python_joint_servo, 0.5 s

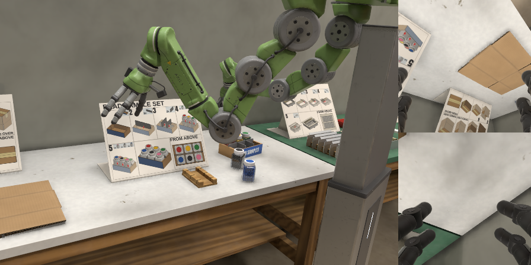R joints 4 28 14 64 118 118 112, 637 -323 155, 13 -37 -92, 94 34 0, 75, tips 19 -45 147, 18 45 146, -18 45 147, -18 -45 147. L joints 37 38 -28 135 107 165 2, 477 486 302, 39 25 -89, -41 91 8, 126, tips 18 74 147, 18 -74 147, -18 -74 147, -18 74 147. Torso joints 847. Base. Camera -388 1157 594, 61 -74 -30, -76 -65 7
right.servo_j([0.062, 0.490, 0.246, 1.123, 2.067, 2.068, 1.960])
right.gripper.move(0.075)
right.move_thumb(0.019, -0.045, 0.147)
right.move_index(0.018, 0.045, 0.146)
right.move_middle(-0.018, 0.045, 0.147)
right.move_ring(-0.018, -0.045, 0.147)
left.servo_j([0.648, 0.671, -0.483, 2.360, 1.861, 2.887, 0.035])
left.gripper.move(0.126)
left.move_thumb(0.018, 0.074, 0.147)
left.move_index(0.018, -0.074, 0.147)
left.move_middle(-0.018, -0.074, 0.147)
left.move_ring(-0.018, 0.074, 0.147)
torso.move(0.847)
base.move(0.000, 0.000, 0.000)

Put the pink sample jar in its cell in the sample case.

right.servo_j([0.056, 0.501, 0.240, 1.111, 2.066, 2.064, 1.968])
right.move_ring(-0.018, -0.045, 0.146)
left.servo_j([0.650, 0.672, -0.472, 2.337, 1.883, 2.865, 0.054])
base.move(0.045, 0.061, 0.000)
